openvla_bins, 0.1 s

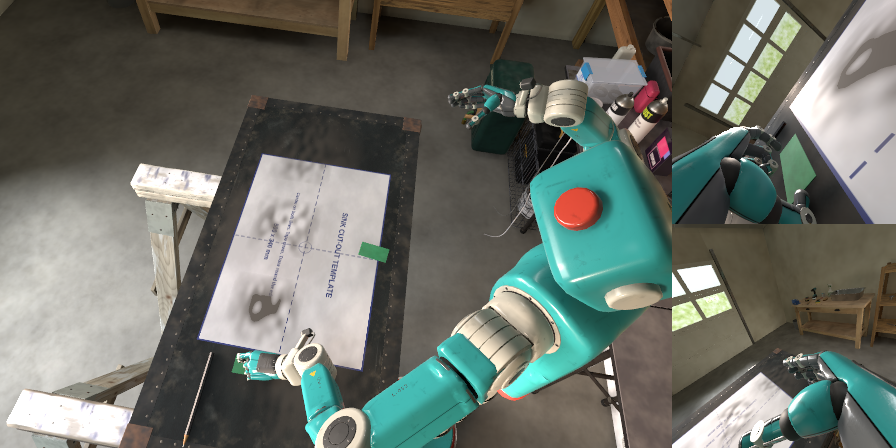R 220 -198 781, -88 43 19, -24 -77 59, 63, tips 10 -8 81, 14 69 82, 3 70 83, -8 70 80, -19 69 68. L -156 276 870, -34 45 83, 93 31 21, 27, tips 10 -5 72, 10 -56 73, 4 -29 49, -7 -27 44, -14 -26 40. Camera 2035, 4 -52 -85

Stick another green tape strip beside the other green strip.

128 128 128 128 128 128 255 128 128 128 128 128 128 128 128 128 128 128 128 128 128 128 127 127 128 128 128 128 111 128 128 128 128 128 128 128 128 128 128 128 128 128 128 128
